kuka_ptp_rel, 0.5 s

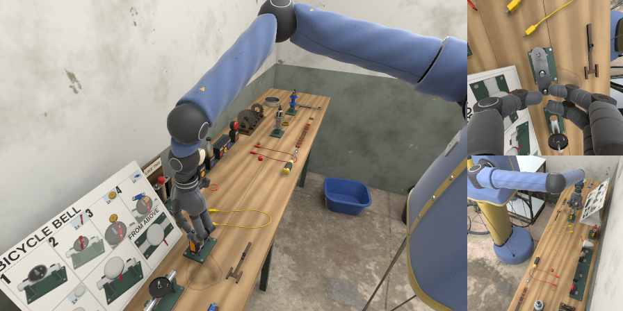R joints 103 1 -116 95 -63 11 15, 694 174 111, 0 0 -100, -98 19 0, 7, tips 0 -16 159, 15 15 160, -15 13 160. Torso joints 781. Base. Camera 333 610 736, 39 -75 -54, -88 -47 2

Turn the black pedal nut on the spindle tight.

PTP_REL {A1 -2.07, A2 0.89, A3 2.62, A4 -0.68, A5 -3.07, A6 -1.64, A7 22.39}
GRIP(0.0)
SET_thumb({thumb_x 0.0, thumb_y 4.3, thumb_z 0.0})
SET_index({index_x 0.0, index_y -4.7, index_z 0.3})
SET_middle({middle_x 0.0, middle_y -3.1, middle_z 0.0})
